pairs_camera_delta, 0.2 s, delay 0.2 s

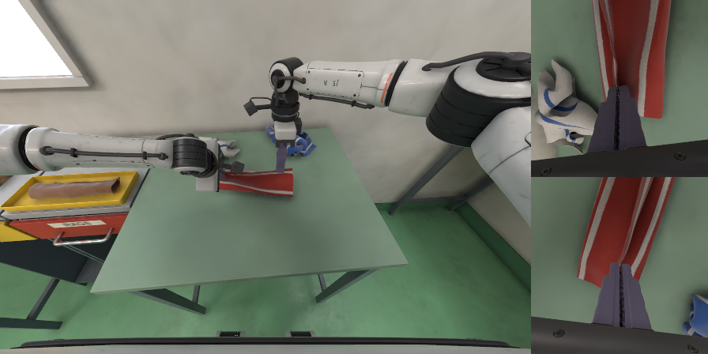R 47 -29 557, 0 73 69, -1 -69 73, 2. L -148 -9 598, -1 12 99, 1 99 -12, 2. Base. Head 0 48. Camera 1315, 0 -67 -74

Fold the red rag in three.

R: position x=+0 y=+0 z=+0 grip=-2 | L: position x=-1 y=-10 z=-6 rotation rx=-9.1 ry=+0.3 rz=-0.3 grip=-2
